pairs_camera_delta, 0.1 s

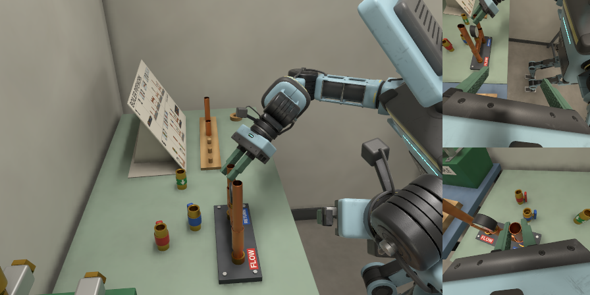R 19 64 919, -65 76 -2, -52 -42 74, 21. L 215 109 556, 10 18 98, 99 3 -10, 110. Base. Camera 698, -3 -85 -52

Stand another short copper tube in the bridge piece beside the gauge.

R: position x=+1 y=+4 z=+2 rotation rx=+0.2 ry=+0.0 rz=-0.1 grip=-21 | L: position x=+0 y=+0 z=+0 | base forward=+0 left=+0 turn_left=+0.0
